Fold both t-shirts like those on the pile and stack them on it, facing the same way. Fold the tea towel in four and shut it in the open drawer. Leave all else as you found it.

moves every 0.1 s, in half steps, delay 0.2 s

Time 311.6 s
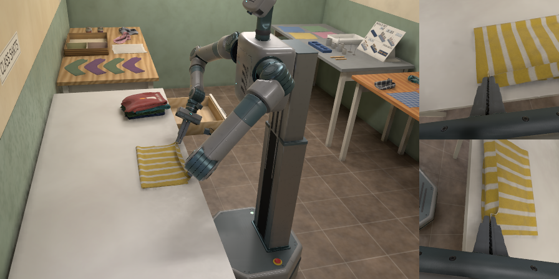C529 R469750688469576443411456490002e492670806 L487749618436575483475501597002e502691550

R482452495511494477500 L482452493508500468500
R480446493511494477500 L480446493508500468500
R478440493511494477500 L478440493508500468500e476410461
R475432491511494479500 L474432493508498466500
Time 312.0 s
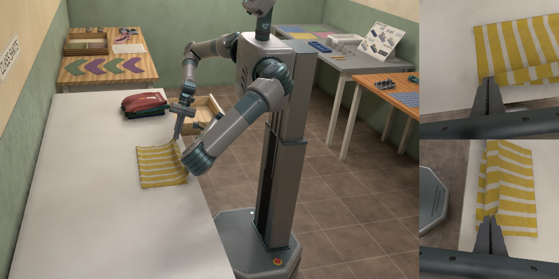C529 R466743687482583447406469485002e484663804 L484743617450586487476501597002e499681544

R471426490511494479500 L471426490508498466500
R467424490511494481500e447450473 L467424490508500468500
R463424490509496482500e452452471 L463426490508500470500
R459426488507496484500 L459428488507500474500
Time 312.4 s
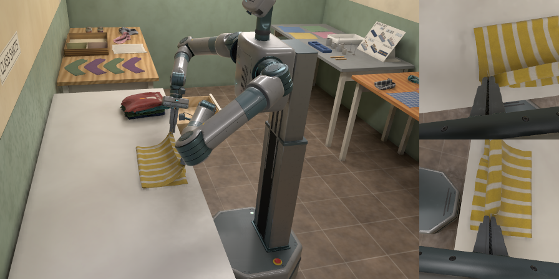C529 R462733686494587452404483480002e476656801 L480733616467594491475501597002e495666538

R453430485507498488500 L453430487507500478500
R447430485505498490500 L447430485505500482500
R441430483505498490500 L441430483505500484500
R435434482504498492500 L435434480505500486500
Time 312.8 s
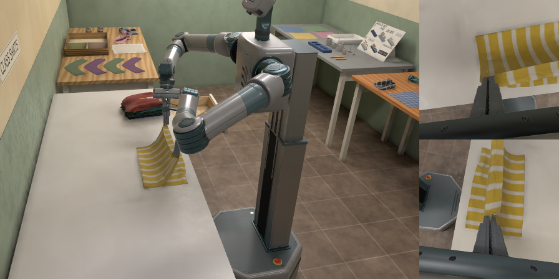C529 R454721684503590456403493477002e468648796 L472721614482598495476501597002e493652533

R431440482504498492500 L431440480503500488500
R427452480 L427454480503500490500
R423466480 L425466480502500492500
R419480477e462488456 L417480477502500494500
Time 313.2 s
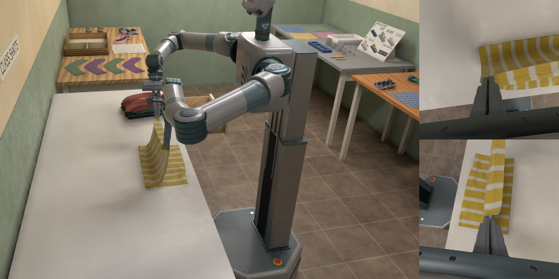C529 R444710681509590458403498476002e462644791 L462710611491600497476500597002e493643532

R411490475 L409490475500500494500
R399496474 L399498472500498496500
R389500472 L390500470500498496500
R383502471 L384502469
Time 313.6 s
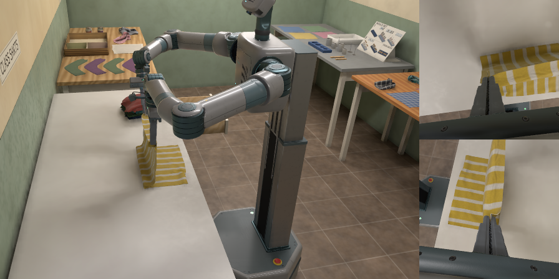C529 R430706678510590459403500475002e456642784 L448706608496600499476500597002e491640534

R384502469 L384502469500500498500
R393502472 L394502470
R405502474e462498428 L405502472500500500500
R427500482e468498436 L427500478500500500500
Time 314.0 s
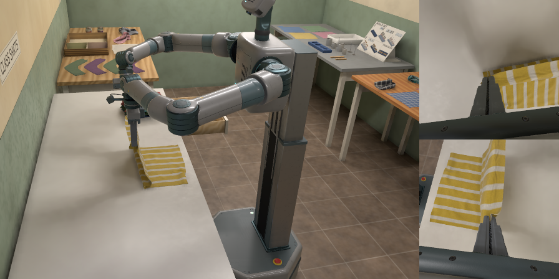C529 R410706673511590459403500475002e449643773 L429706603499600500475500597002e486639539

R451498487 L451500485
R480498495 L478498493498500504500
R504498500 L504498500498500508500
R528498506500502504500 L528498506497500512500
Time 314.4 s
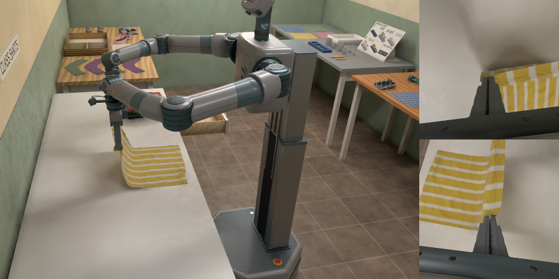C529 R397707669510590459403500475002e444643764 L415707599501600500475500597002e481639546

R543498511500502506500 L544498509495500516500e524498465
R553498513500502506500 L553500511495500518500e524498465
R557498513498500506500 L557498511495500520500
R557502513498500508500 L557504513495500520500
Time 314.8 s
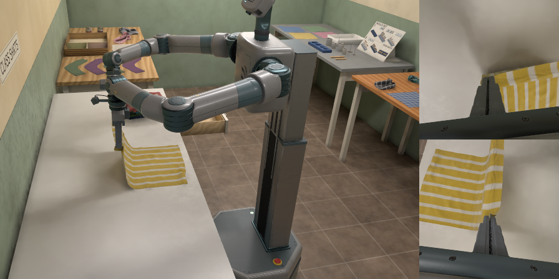C529 R399707670508591458403498476002e445643766 L417707600495600499475500597002e483639543

R559510515498502508500 L559510513495500520500
R561520514495502510500 L561522514495500518500
R565528516495502510500 L563530516495500520500
R565536516493502512500e537518550 L565538516495500520500
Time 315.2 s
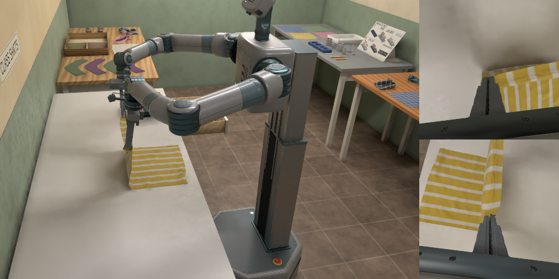C529 R408708672503590457403493477002e450644774 L426708602483598495475500597002e488639537

R567542516493502512500e537516548 L567542516495500520500
R567544516491502514500 L567544516495500520500
R565546516493502512500 L565546514495500520500
R563544516493502512500 L563546514495500518500
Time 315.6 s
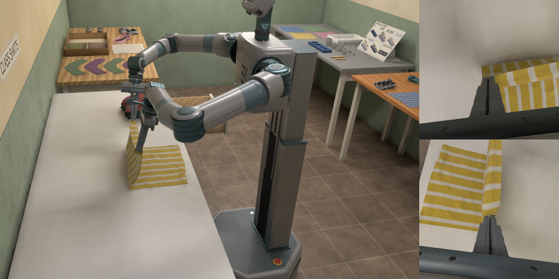C529 R418713675497589454403486479002e456646783 L436713605472596492475501597002e491644533

R561544514493504512500 L561544514497500518500
R559544513493502512500 L559544513497500516500
R559544513491502512500 L559546513495500516500
R557544513491502510500 L559546513495500516500
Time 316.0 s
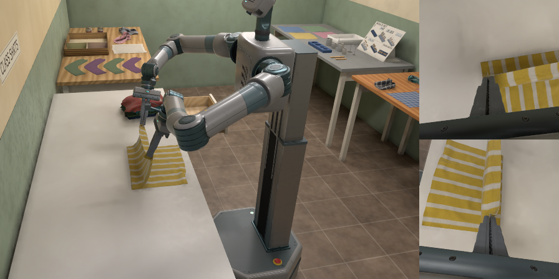C529 R428721678490586451404478481002e463650790 L446721607461592490475500597002e494652533

R557546513491502510500 L557546513495500516500
R555546513493502510500 L555548511495500514500
R553546513493502510500 L553548511497500514500
R551546511495502510500 L551546511497500514500
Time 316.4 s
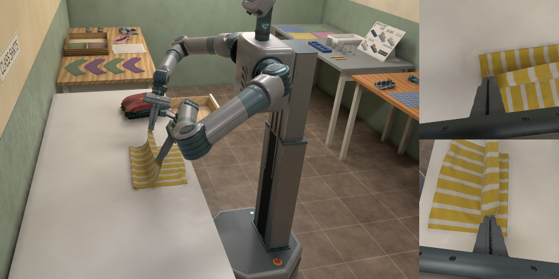C529 R438729680484583447406472484002e470655796 L456729610453587488475500597002e496661534

R547544511495504510500 L549542511497500514500
R545540511495504512500 L545540511497500514500
R544538509497502510500 L543540511495500512500
R542536508497502510500 L542540508495500512500
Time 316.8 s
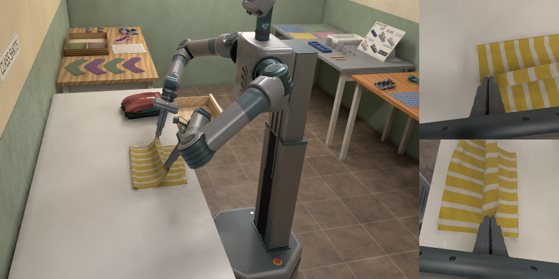C529 R446737682479580444407466486002e476661800 L464737612446583486475500597002e498671537

R540536508497502510500 L540538508497500510500
R538536508497502510500 L538536506497500510500
R536534508498502508500 L536534506497500510500
R534534508498502508500 L534534506497500510500
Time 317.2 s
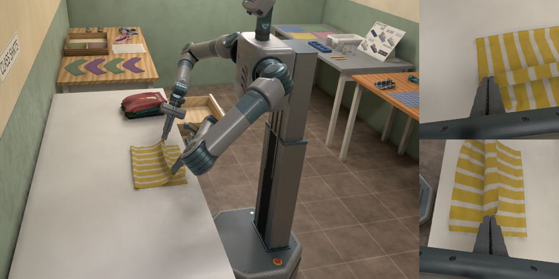C529 R453744684474578443409460488002e482666802 L471744614440579485475500597002e500680541

R530530508498504508500 L530530506497500510500
R522522505500502506500 L522522505
hold
hold
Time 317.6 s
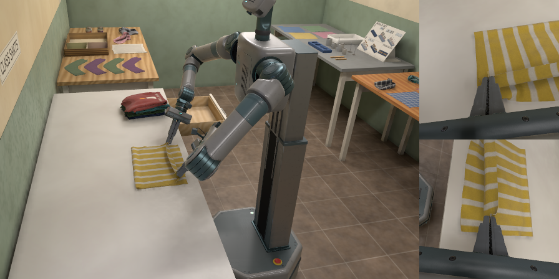C529 R458750685470576442411456490002e488671804 L476750615436575484476500597002e503687544

hold
hold
hold
L504498498500500500509
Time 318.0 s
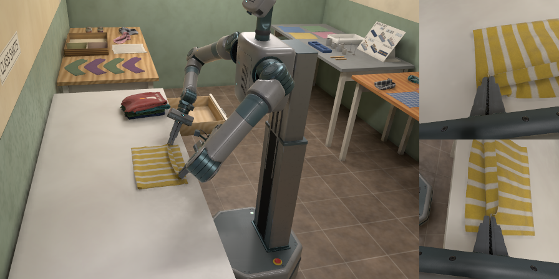C529 R459751686468575442411455490002e489672804 L477751615435574483475500597002e504689545

L504498496502500498520
L504496496502500496500
L504496496502500496512
L504496498502500496500
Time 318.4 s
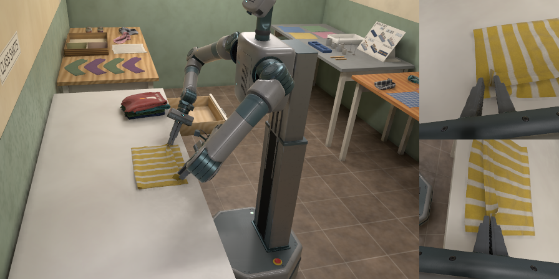C529 R459751686468575442411455490002e489672804 L478751615436575484475500597022e504689544

L504494498502500494500
L510484499503500486500
L516472499505500476500
L522462501508500470500
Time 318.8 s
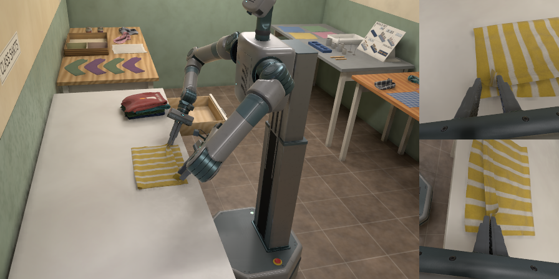C529 R459751686468575443411455490002e489672804 L478751615438577484475500597034e504688543

R504498498 L524458501510500467504
R510500501 L526458503510500465500
R516500503 L524458501508500466500
R522502507 L514460501508500472500
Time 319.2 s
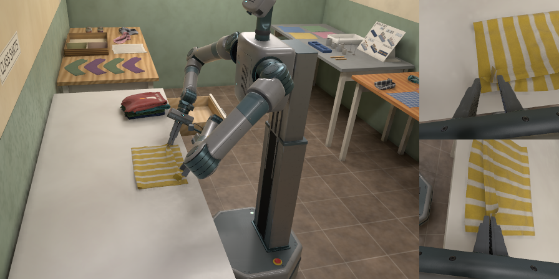C529 R460751686468575442411455490002e489672804 L481745615452587488475500597038e503682540

R524502507 L502464498505500478500
R524502507 L492468496505500482500
R522502505500500500510 L488470495503500486500
R518500505500500500507 L486470495503500486500
